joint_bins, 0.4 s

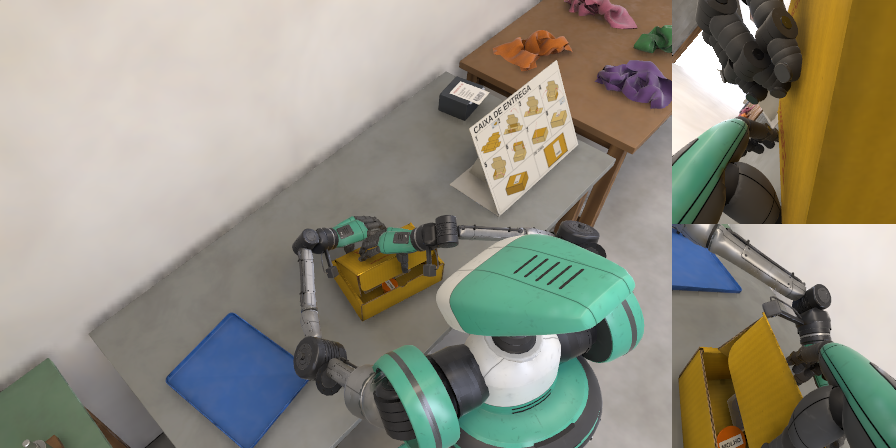R joints 61 36 -61 119 46 -60 21, 473 40 133, 19 16 -97, 60 76 25, 96, tips 15 -11 123, 20 107 123, 5 104 126, -13 107 122, -28 105 102. L joints 58 21 -40 61 101 -69 -84, 601 27 59, 15 -44 -89, 6 90 -43, 96, tips 15 12 123, 21 -106 124, 4 -106 125, -13 -107 122, -28 -104 102. Torso joints 231. Base. Camera -280 434 1378, 59 -21 -78, -42 -90 -7

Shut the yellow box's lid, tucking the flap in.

131 119 117 129 108 105 138 231 128 128 128 128 124 129 128 129 128 128 128 128 128 128 128 128 128 128 127 128 128 128 255 128 128 128 128 128 128 128 128 128 128 128 128 128 128 128 128 128 128 128
